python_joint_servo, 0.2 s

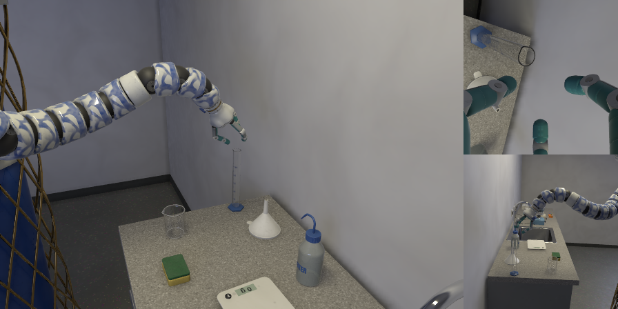R joints -22 11 -35 19 -47 -28 4, 548 506 324, 28 55 -79, 74 40 55, 58, tips 0 -37 147, 32 18 146, -32 18 146. Torso joints 864. Camera 976 -593 758, -34 85 -40, 93 38 1
arm.servo_j([-0.385, 0.191, -0.616, 0.336, -0.823, -0.482, 0.074])
arm.gripper.move(0.058)
arm.move_thumb(0.000, -0.037, 0.147)
arm.move_index(0.032, 0.018, 0.146)
arm.move_middle(-0.032, 0.018, 0.146)
torso.move(0.864)

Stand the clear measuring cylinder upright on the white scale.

arm.servo_j([-0.474, 0.172, -0.601, 0.347, -0.862, -0.449, 0.162])
